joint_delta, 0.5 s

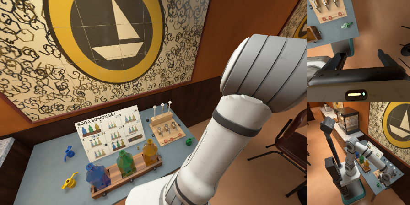R joints 57 8 110 0 62 -57, 299 -368 1133, 0 0 -100, 0 -100 0, 110. Torso joints 538. Base. Camera 5 126 1578, 73 -21 -65, -28 -96 0

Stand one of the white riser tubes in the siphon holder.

R442512481500507547456 B500500500
